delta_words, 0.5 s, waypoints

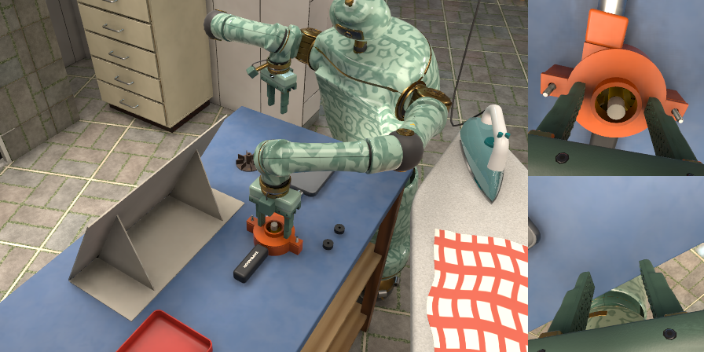R 40 809 1258, -1 100 -1, -63 0 78, 48. L 24 856 803, 0 100 -1, 84 0 -54, 62. Base. Camera 1722, 0 66 76, 100 0 0

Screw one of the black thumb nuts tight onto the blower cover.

R right 7 down 4 near 36 tipnear 3 ccw 2 tipleft 2 L right 12 up 29 near 3 ccw 2 close 7 B500500500
